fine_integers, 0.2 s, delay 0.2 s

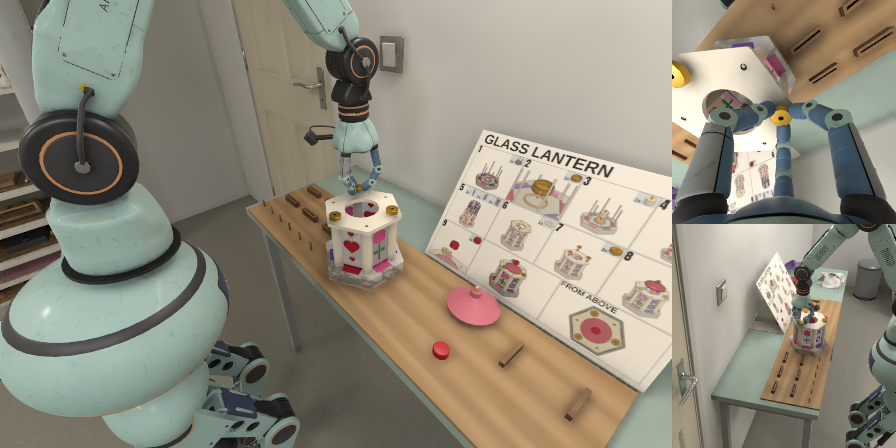R 405 -40 174, 0 0 -100, 91 41 0, 18, tips 0 -19 146, 13 7 144, -15 8 145. Base. Camera 28 -536 513, 44 69 -58, 81 -58 -7
40529,-3972,17359,-17080,-26340,46,1812,0,-1930,14584,1287,714,14428,-1514,806,14541,0,0,0

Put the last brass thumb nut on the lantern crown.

40767,-4244,17318,-27425,-15315,-6,265,0,-593,13964,608,201,14032,-501,-465,13835,2,-1,0
